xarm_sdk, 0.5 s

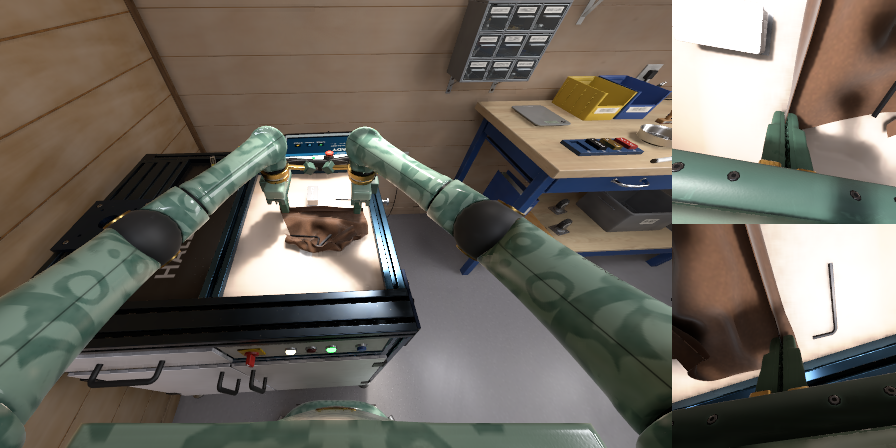R 606 -62 924, 8 1 -100, 100 -3 8, 2. L 612 150 922, 7 0 -100, -100 3 -7, 2. Base. Head 0 49. Camera 139 0 1389, 66 0 -75, 0 -100 0
right.set_servo_cartesian([606.4, -61.6, 924.1, 175.7, -0.6, 88.1])
right.set_gripper_position(13)
left.set_servo_cartesian([611.7, 149.8, 922.3, -176.0, 0.0, -91.5])
left.set_gripper_position(14)
base.move(0.0, 0.0, 0.0)
head.move(0.0, 48.7)

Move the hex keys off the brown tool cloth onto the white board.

right.set_servo_cartesian([609.6, -63.3, 918.4, 175.2, -0.6, 88.1])
right.set_gripper_position(129)
left.set_servo_cartesian([613.4, 150.4, 917.1, -175.6, 0.5, -91.5])
left.set_gripper_position(76)
base.move(0.2, -0.1, 0.0)
head.move(0.1, 48.7)
